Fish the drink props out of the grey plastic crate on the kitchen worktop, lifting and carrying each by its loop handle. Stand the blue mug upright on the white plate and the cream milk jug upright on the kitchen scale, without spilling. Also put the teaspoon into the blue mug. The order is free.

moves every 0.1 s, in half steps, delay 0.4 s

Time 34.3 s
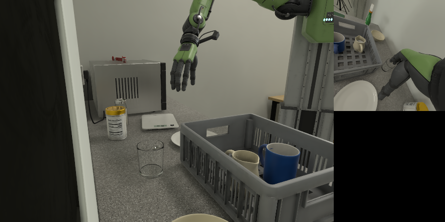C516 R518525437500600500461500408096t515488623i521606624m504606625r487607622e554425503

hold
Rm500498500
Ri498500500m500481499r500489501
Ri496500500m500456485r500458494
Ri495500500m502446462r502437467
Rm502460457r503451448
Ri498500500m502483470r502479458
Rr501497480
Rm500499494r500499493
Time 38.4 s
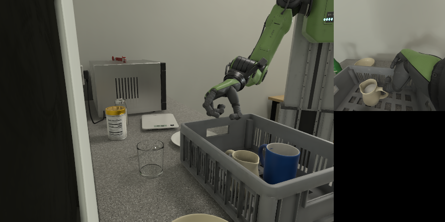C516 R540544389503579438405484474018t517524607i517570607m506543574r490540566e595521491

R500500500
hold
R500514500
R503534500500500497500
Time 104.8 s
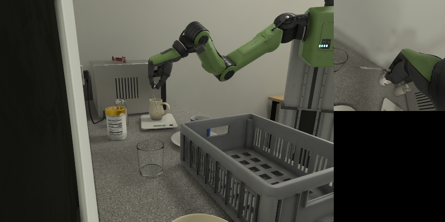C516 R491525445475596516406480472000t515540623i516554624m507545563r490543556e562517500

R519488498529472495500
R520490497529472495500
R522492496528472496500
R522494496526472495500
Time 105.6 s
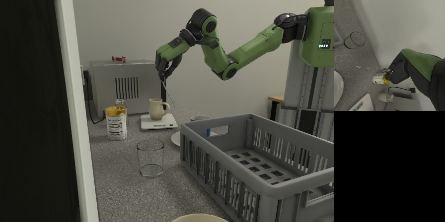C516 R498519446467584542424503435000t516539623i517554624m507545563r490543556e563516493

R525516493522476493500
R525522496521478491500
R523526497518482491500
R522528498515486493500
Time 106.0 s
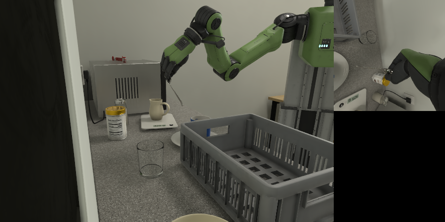C516 R504519445461576552441523422000t516540623i517554624m507545563r490543556e565517490

R518530501509490495500
R518530504508494497500
R512520503
R506508501
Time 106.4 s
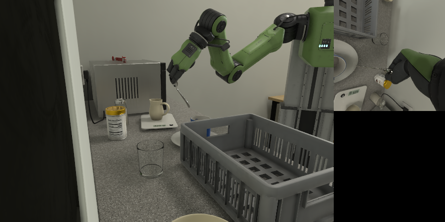C516 R508524445458572556452535419000t516540623i517554624m507545563r490543556e567520489

hold
hold
R507508502
R515520509500502500500
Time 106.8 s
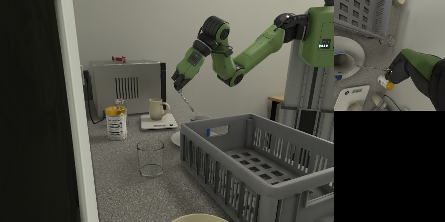C516 R511529445457570558456540419000t516540623i517554624m507545563r490543556e568523490

R521532511
R524538514501502502500
R525548513
R527556512
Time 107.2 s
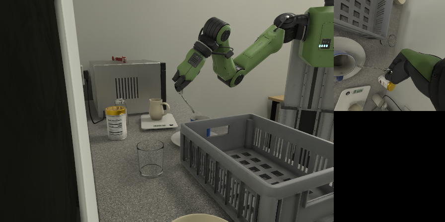C516 R512531446458570558456540420000t516540623i517554624m507545563r490543556e569524491

R527560509
R525558509499500498500
R521552507
R519542505499498498500
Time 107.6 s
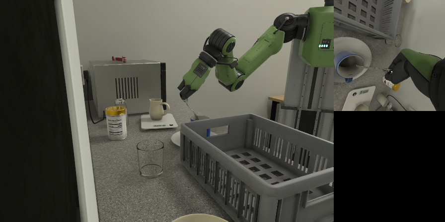C516 R517540448458569559455540420000t516540623i517554624m507545563r490543556e572530497

R515532503
R512526503
R508518501
R507514502500498500500
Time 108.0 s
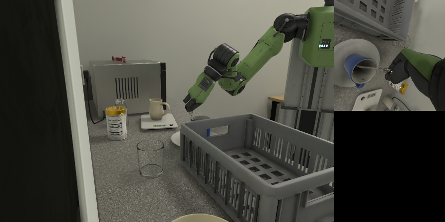C516 R522551450458569558455540420000t516540623i517554624m507545563r490543556e576536502

R503508500
hold
Rt502509497
Rt502512496i501490496
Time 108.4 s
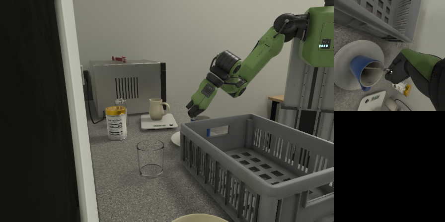C516 R524555451457570558456540419000t516539623i517553624m507545563r490543556e577538505

Rt502510497i501491497
Rt500503499i500497499
Rt500499500i500501500
Rt500498500i500502500
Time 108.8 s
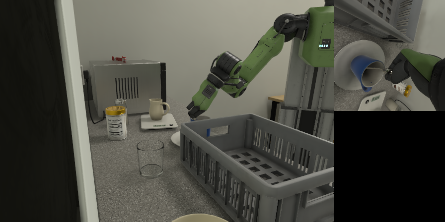C516 R524556451457570557456540419000t516539623i517553623m507545563r490543556e578538505

Rt500497500i500504500
Rt500496500i500505500
Rt500487500i499514501m500498503r500498504
Rt500484501i499516502m500499504r500499505
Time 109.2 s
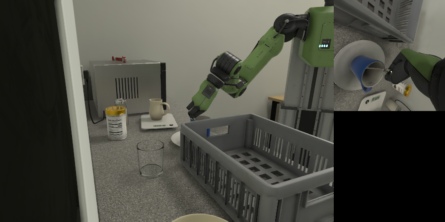C516 R524556451457570557456540419000t516537624i517554624m507545563r490543556e578538505

Ri499513501m500499507r500499505
Rt499493500i499507500m499500506r500499506
Rm499500506
Ri499502500m500500504
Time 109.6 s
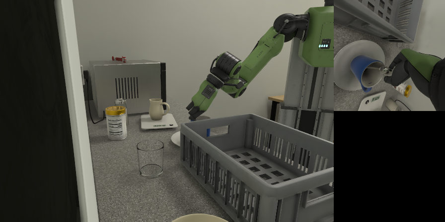C516 R524556451457570557456540419019t516523624i516570625m507544566r490541560e578538505

Rr500500501
Rm500500502r500500501
hold
hold
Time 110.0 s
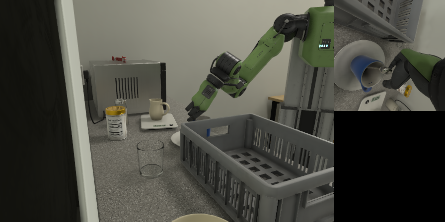C516 R524556451457570557456540419025t515519624i515575625m506544573r490540565e578538505

R505488493498500501500
R510474490497498500500
R513466485496498501500
R515462483496496501500
R518452478494494502500
R520442474493494501500
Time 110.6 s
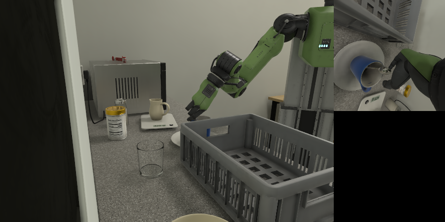C516 R525553450457570556457539419026t515519624i515575625m506544574r490540566e577538504

R523438472491494502500
R523438472491494502500
R520448477491494502500
R515460483493496501500
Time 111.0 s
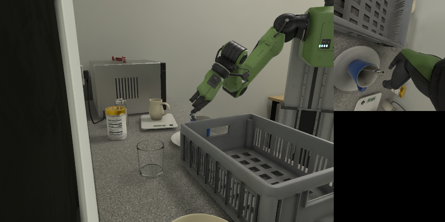C516 R529542444454573551460534415026t515519624i515575625m506544574r490540566e577536499

R508478491
hold
hold
hold
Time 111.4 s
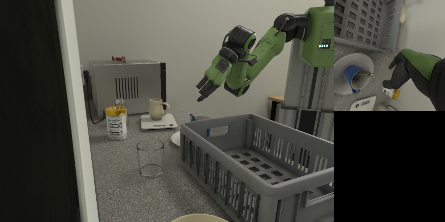C516 R532533440451575545463529412026t515519624i515575625m506544574r490540566e577534493

hold
hold
hold
hold
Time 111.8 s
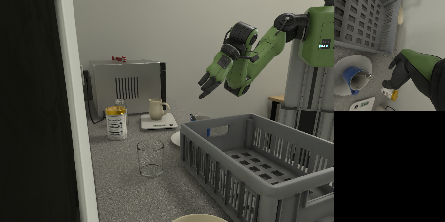C516 R532532439451575545463529412026t515519624i515575625m506544574r490540566e577534492

hold
hold
hold
hold
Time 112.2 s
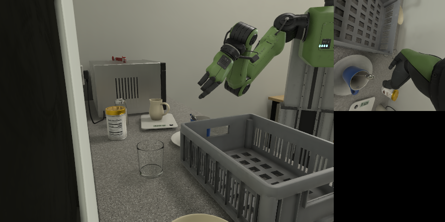C516 R532532440451575545463529412026t515519624i515575625m506544574r490540566e577534492

hold
hold
hold
hold
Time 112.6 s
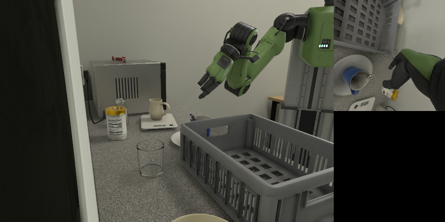C516 R532532440451575545463529412026t515519624i515575625m506544574r490540566e577534492

done
